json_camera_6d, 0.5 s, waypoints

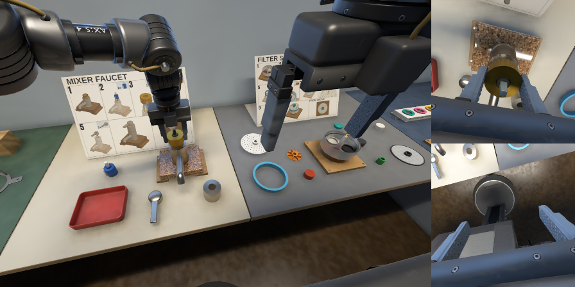R 122 -14 223, 0 70 71, 98 -14 14, 110. L -128 -21 571, 0 71 71, 98 -15 15, 51. Base. Camera 541, 0 -70 -71
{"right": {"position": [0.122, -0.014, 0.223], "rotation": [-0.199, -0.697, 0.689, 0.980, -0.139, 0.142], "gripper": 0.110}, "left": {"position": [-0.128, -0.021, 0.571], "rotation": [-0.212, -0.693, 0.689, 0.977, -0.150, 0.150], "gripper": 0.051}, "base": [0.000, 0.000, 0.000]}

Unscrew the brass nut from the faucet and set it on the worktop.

{"right": {"position": [0.122, -0.013, 0.222], "rotation": [-0.198, -0.697, 0.689, 0.980, -0.139, 0.141], "gripper": 0.110}, "left": {"position": [-0.127, -0.022, 0.570], "rotation": [-0.978, -0.148, 0.147, 0.209, -0.695, 0.688], "gripper": 0.041}, "base": [0.000, 0.000, 0.000]}
